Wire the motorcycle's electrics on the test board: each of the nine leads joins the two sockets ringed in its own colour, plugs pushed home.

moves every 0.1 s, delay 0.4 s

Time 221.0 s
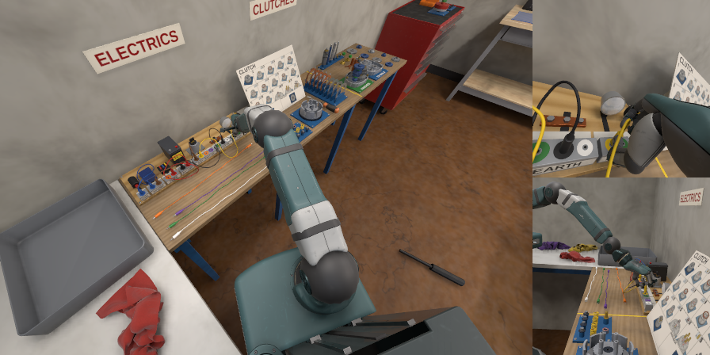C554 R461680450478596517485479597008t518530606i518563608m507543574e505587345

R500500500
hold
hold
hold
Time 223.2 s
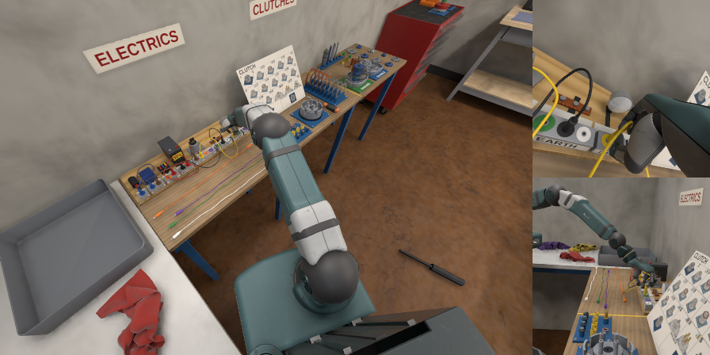C554 R461679450495599513466486593000t518535607i518557609m507543568e504588345

R502511499t504528479i507474477m500501498
R501514499
R501516499
R501516499
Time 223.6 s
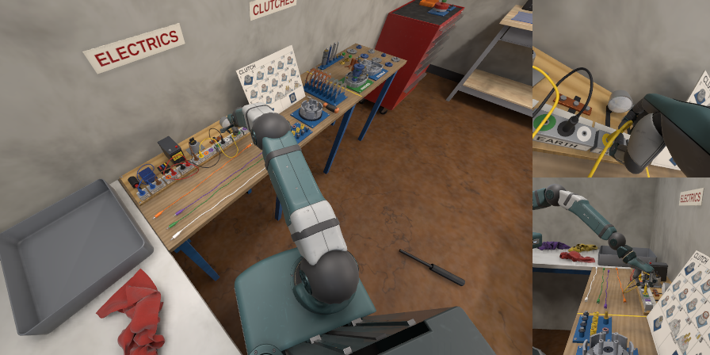C554 R461679450495599514466486593000t518535606i518557609m507543565e504589346

R501513500
hold
hold
R501510500
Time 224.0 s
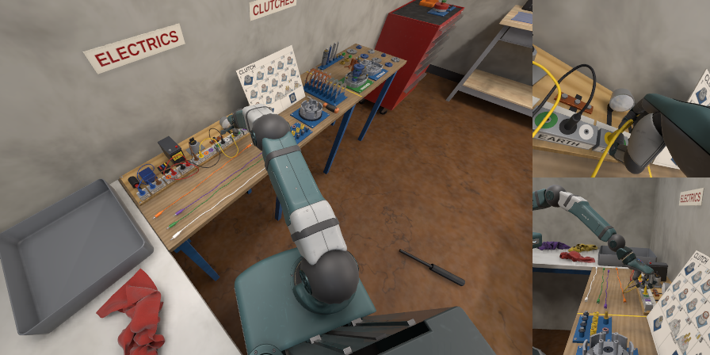C554 R461681450495599514466485593000t518536606i518557609m507544563e504590346

R501507500
R502506500
hold
hold
R501505500t502515491i504485490
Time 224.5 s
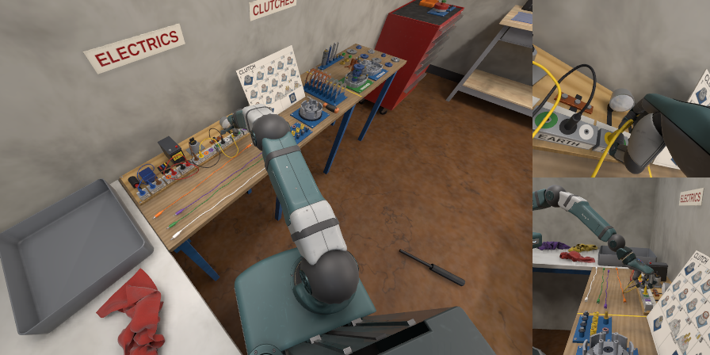C554 R461681451495599514466485593000t518536606i518557609m507544563e504590346

R501504500t500500499i500499500
R501502500t500498500i500502500
R501499499t500495501i499504500
R502487499t500493501i499508500m500499503
R502474498501499499500t500497500m500500506
R507466493502495495500i500503499m500500506
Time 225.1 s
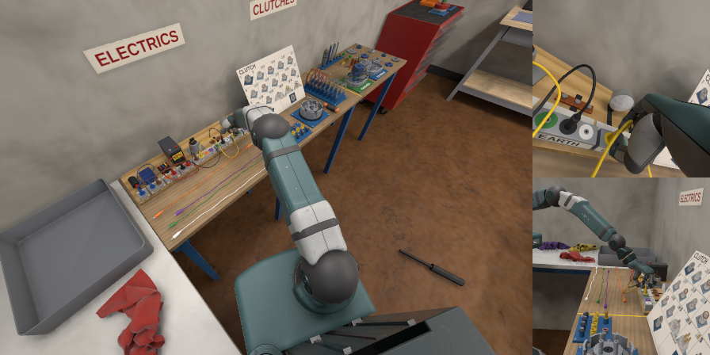C554 R462681450495599513466486593000t518535606i518557608m507544563e504589346

R514470487504489489500m499500506
R520492483506483483500m499500505
R524516482507480479500i500499500m500500504
R524527483506481480500
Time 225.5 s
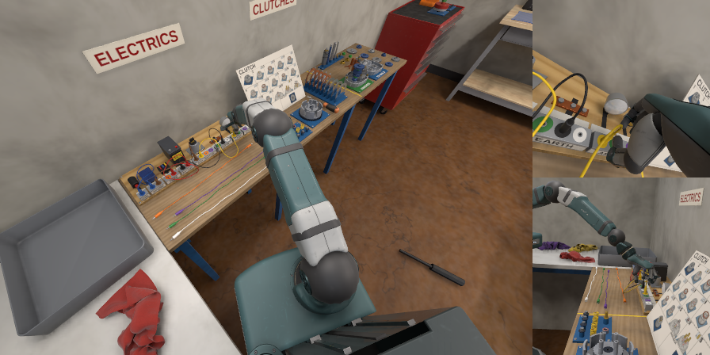C554 R463674449497599514464486592009t518530607i518564608m507544567e505585344

R522525484504485484500m500500502
R519520487502492491500
R514516490501497496500
R508509495
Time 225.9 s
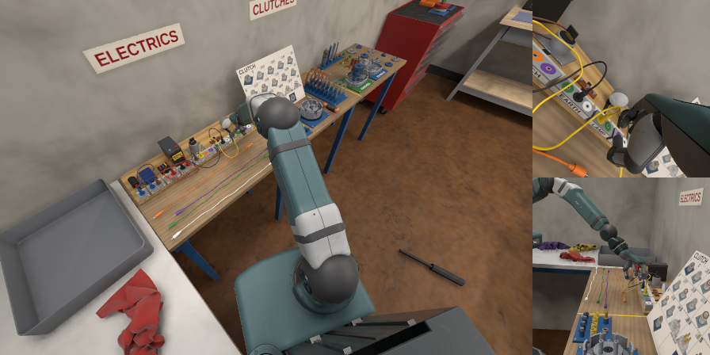C554 R472673442517595525439491579008t518531606i518564608m506544573e507575340

R503503498
hold
R500500500
hold
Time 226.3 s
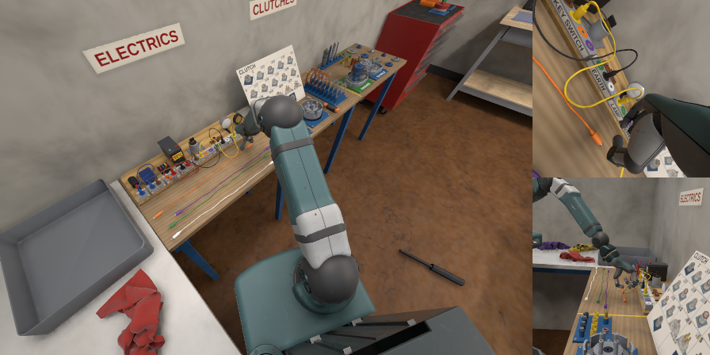C554 R479681437526592530430496571008t518531606i518563608m506544574e509574340

hold
R500511501
R500522501
R500526501
R500525500
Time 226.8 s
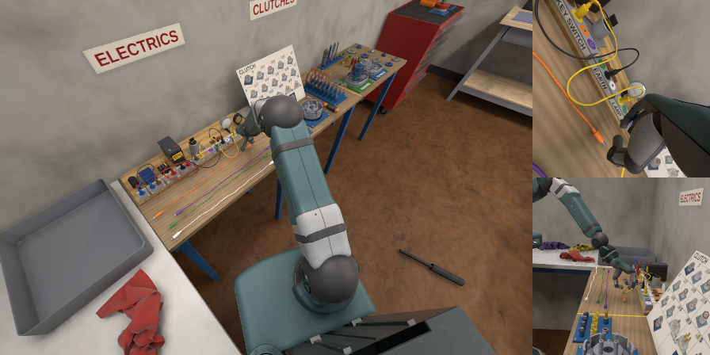C554 R480681437526592530430497571008t518531606i518563608m506544574e509574340

R500520500
R500514501
R500508500
hold
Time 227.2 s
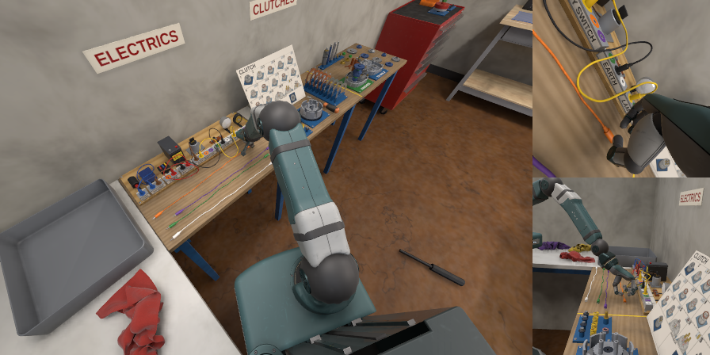C554 R480690437526592530430497571008t518531606i518563608m506544574e509579342

hold
Rt500504500i501495500
hold
hold
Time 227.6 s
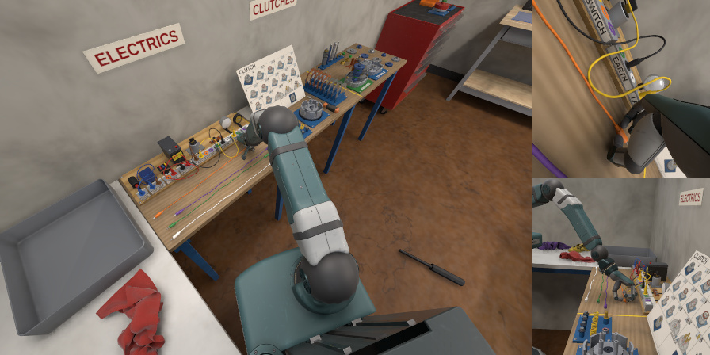C554 R480695437526592530430496571007t518531606i518563608m506544574e508583345

Rt500503500i500495500
Rt500498500
Rt500501498i500497498m500500499
Rt501509494i502491494m500500497
Rt502518490i503485490
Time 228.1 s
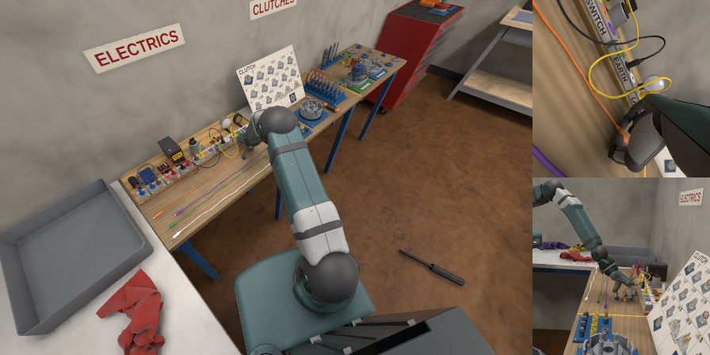C554 R480695437526592530430496571002t518534606i519559608m506544574e508583345

Rm500500497
Ri503485490m500500497
Rt502516491i503484489m500500497
Rm500500497
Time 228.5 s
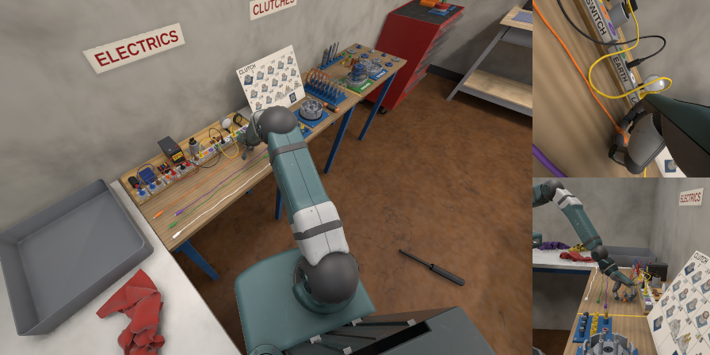C554 R480695437526592530430497571001t518534605i519557607m506544573e508583345

Rm500500497
Rt502514492i503485490m500500497
Rt501510495i502489493m500500497
R501497500500501501500t501506497i501492496m500500497
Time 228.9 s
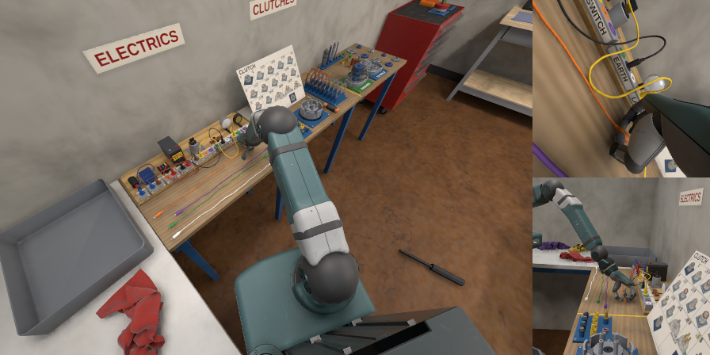C554 R480695437526592530430497571000t518536605i519557607m506544569e508583345

R500485500t501507497i501491495m500500497
R499471500500504505500t501505498i499493496m500501498
R498459498501512513500
R498456495501519522500m500501499
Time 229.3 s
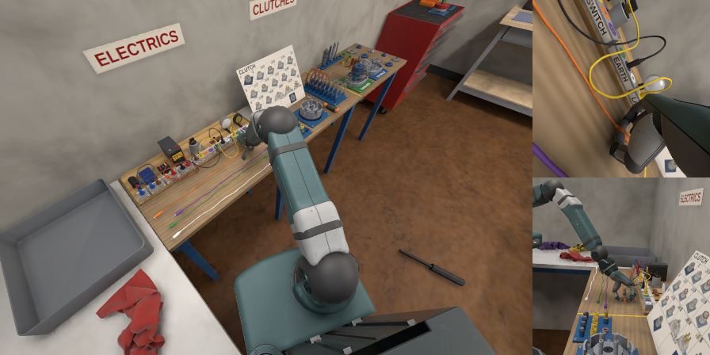C554 R480695437526592530430496571000t518536605i520557607m506544566e508583345

R496456494501523527500
R492460492500523530500
R486468487500521532500
R481476482499519533500
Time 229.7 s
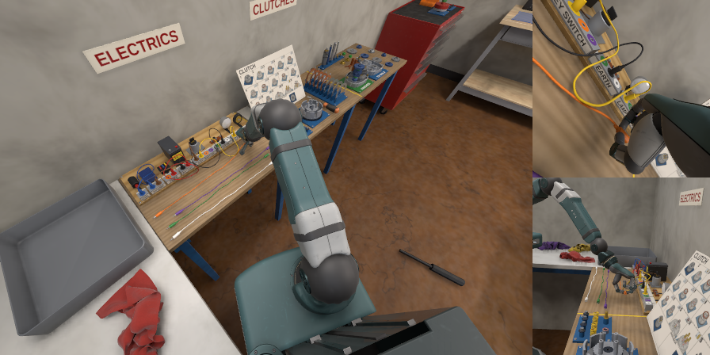C554 R479684436519594528437490577000t518536605i519557607m506544563e509575341

R476485478498517535500t501507496i502492495
R473492477498515536500t501509495i502490494
R471498476497513537500t502512494i503488492
R469502477495511537500t502513493i503486491
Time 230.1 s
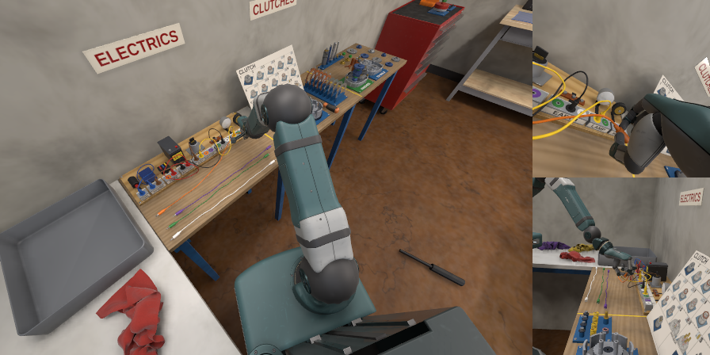C554 R474667433486595529476469592000t518535605i519557607m506545562e511563334

R465506480494509537500t502515492i503485490
R462509484494507537500t501513493i503487491
R458513490493505536500t501511495i502489493
R458515497493502532500t501509496i502490494
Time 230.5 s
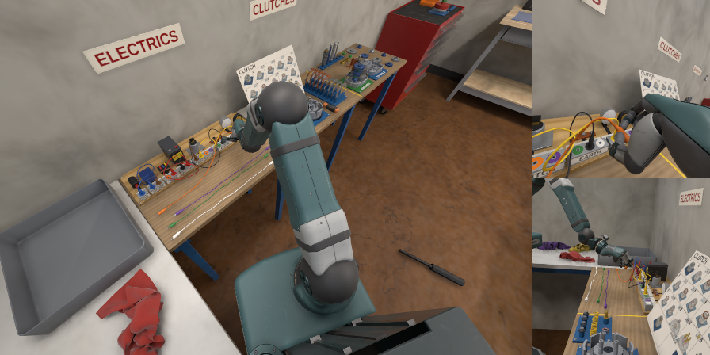C554 R461662423446577534515469594000t518536605i519557607m506545562e507561330

R460516502494500524500t501514493i501486492
R465515506496499515500t502516492i498485491
R474512507498498507500t503518490i500483489
R482509506t504519489i502481487
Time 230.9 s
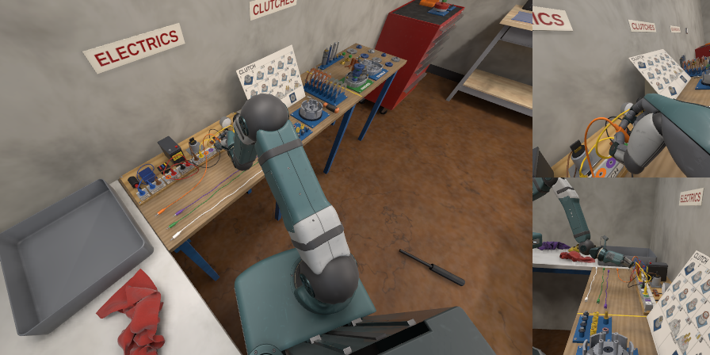C554 R444664417417542536536492593000t518536605i520556607m506545562e498570333

R492504504
Rt504515492i503484490
Rt503511495i502487493m500501499
R500500500t503508496i502490494
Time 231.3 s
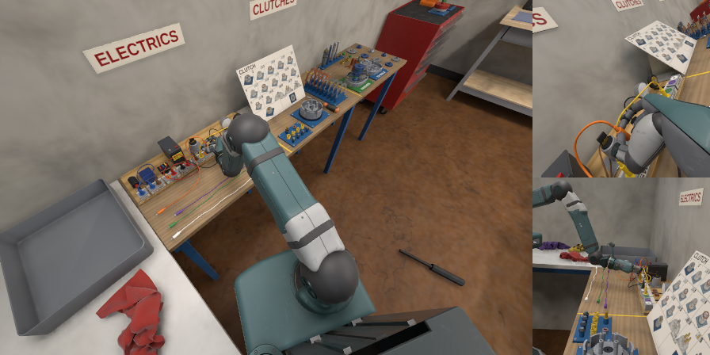C554 R428670419408522534536507593000t516537605i520556608m506545562e490583336

hold
Rm500500501
hold
hold
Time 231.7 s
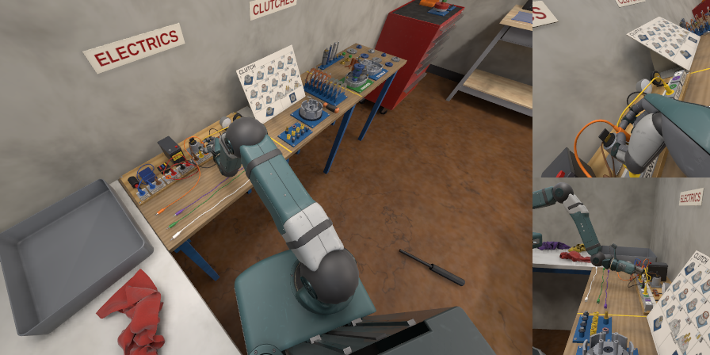C554 R426671420408522533535507593000t516537605i519556608m506545562e489585337

R501507499497501501500
R502514498494501502500
R502515499493501502500
R502513500494501502500
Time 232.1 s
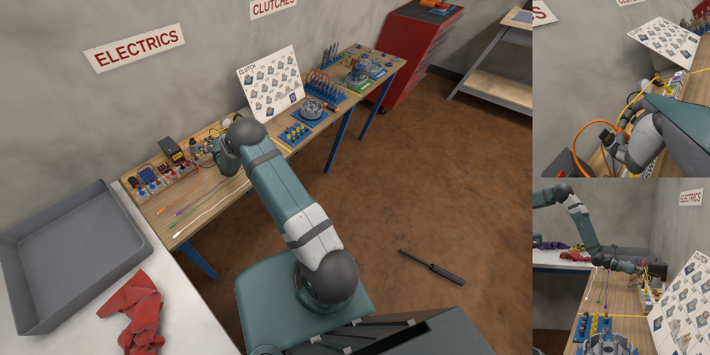C554 R426671420408522533535507593000t517536605i521556608m506546562e489585337

R501507501497501501500
hold
hold
hold
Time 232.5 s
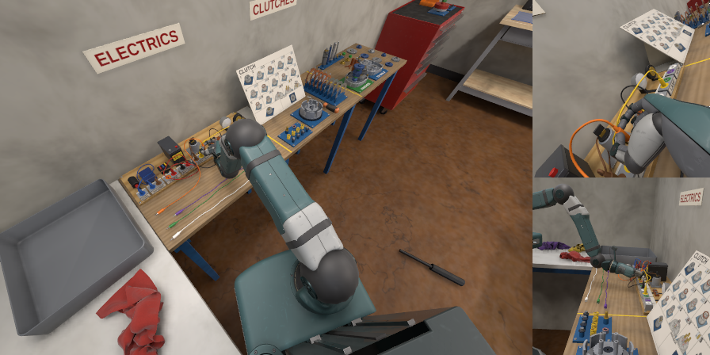C554 R427676419408522533536515592000t517536605i521556608m506546562e489587337

hold
hold
R501501500500500499500
R501502500501500498500
